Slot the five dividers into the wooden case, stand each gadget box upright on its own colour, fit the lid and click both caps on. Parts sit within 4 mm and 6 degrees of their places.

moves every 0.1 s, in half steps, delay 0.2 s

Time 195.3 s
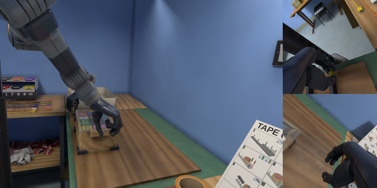C512 R471577413500600499592500539024t515527624i524566625m506566625r490540566l479539560e444481338 L390600553500600500580500560006t516465624i524444625m506443625r490460561l479460556e351507572

L510400485500498500500i499506498r500499497l500500498e487442501
L521416463500494500500
L536434440500492500500r500499498l500499498
L545456425500490500500e540498511
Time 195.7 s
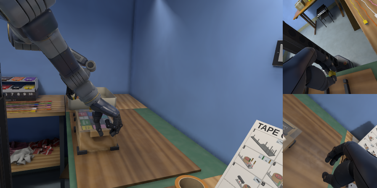C512 R471577413500600499592500539024t515527624i524566625m506566625r490540566l479539560e444481338 L392579549500600500578500562006t516465624i524444625m506443625r490459558l479460553e349496573

L551478416500488500500e556514512
L553492413497488501500t500489497r500499499l500499499e566526511
L554498411498488499500e570528509
L552500410498486499500e576528503
